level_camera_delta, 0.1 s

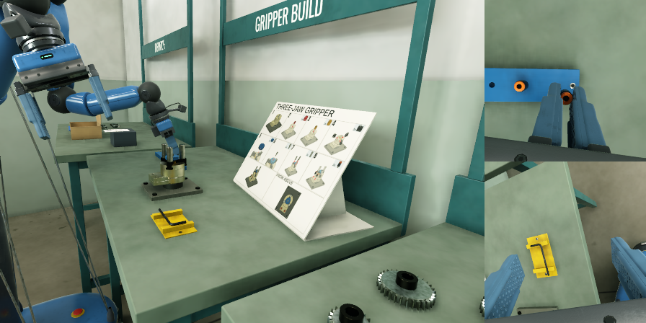R -284 66 511, 39 91 -15, -86 30 -42, 94. L -239 233 1067, 35 93 14, 36 0 -93, 13. Base. Camera 305, 1 24 97, 100 -3 0

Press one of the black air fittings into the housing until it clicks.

R500500500 L500474458500497500487 B500500500
